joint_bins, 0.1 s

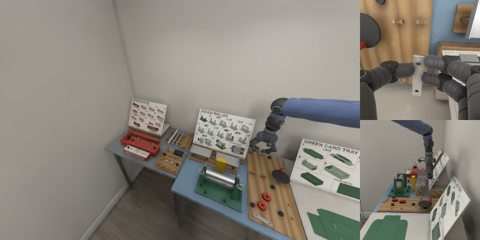R joints 102 31 -118 87 -68 8 56, 880 -229 185, 5 -3 -100, 2 100 -3, 11, tips 0 -19 159, 15 14 159, -15 13 161. Torso joints 794. Base. Camera 140 31 829, 75 35 -56, 42 -91 -1

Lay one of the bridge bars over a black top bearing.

129 126 129 138 128 123 138 0 128 128 128 128 128 128 128 128 128 127 128 128 128
